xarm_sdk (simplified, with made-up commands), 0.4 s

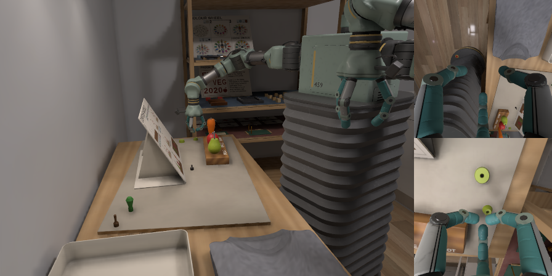R 261 -701 864, 1 0 -100, -73 -69 0, 13, tips 0 -16 133, 12 7 132, -12 7 132. L 346 260 1141, 0 0 -100, 98 17 0, 66, tips 0 41 146, 36 -21 146, -35 -20 146. Base. Camera 948 644 1306, -47 -83 -30, -87 50 -3
right.set_servo_cartesian([261.4, -700.8, 864.3, -179.7, -0.2, -46.7])
right.set_gripper_position(77)
right.move_thumb(0.0, -16.0, 133.5)
right.move_index(11.8, 6.7, 132.1)
right.move_middle(-11.7, 7.0, 132.1)
left.set_servo_cartesian([346.2, 259.9, 1141.2, 179.9, 0.0, 100.0])
left.set_gripper_position(394)
left.move_thumb(0.0, 40.9, 146.3)
left.move_index(35.6, -20.6, 146.3)
left.move_middle(-35.4, -20.2, 146.1)
base.move(0.0, 0.0, 0.0)

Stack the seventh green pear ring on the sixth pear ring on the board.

right.set_servo_cartesian([261.9, -700.8, 868.0, -179.8, -0.1, -46.7])
right.set_gripper_position(157)
right.move_thumb(0.0, -21.0, 133.7)
right.move_index(17.9, 10.1, 132.6)
right.move_middle(-18.3, 11.0, 132.7)
left.set_servo_cartesian([346.5, 259.6, 1141.1, 179.9, 0.0, 100.0])
left.move_thumb(0.0, 41.0, 146.3)
left.move_index(35.2, -20.6, 146.4)
left.move_middle(-35.3, -19.7, 146.1)
base.move(-0.1, 0.0, 0.0)
